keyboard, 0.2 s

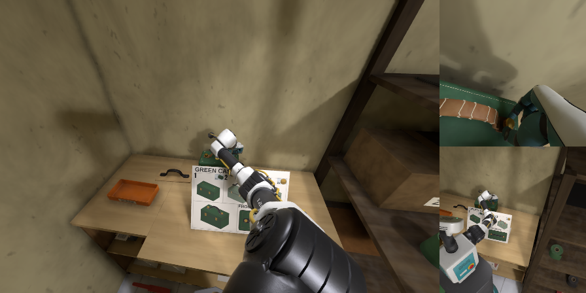R 72 624 732, 0 100 0, 50 0 87, 5, tips 16 32 124, 16 61 126, 7 44 69, -10 40 61, -21 39 55. Base. Head -54 37. Camera 1568, 0 60 80, 100 0 0

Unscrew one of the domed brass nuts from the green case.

> s1 q20 x5 middle 0 0 -3 ring 0 0 -1 little -1 0 -1
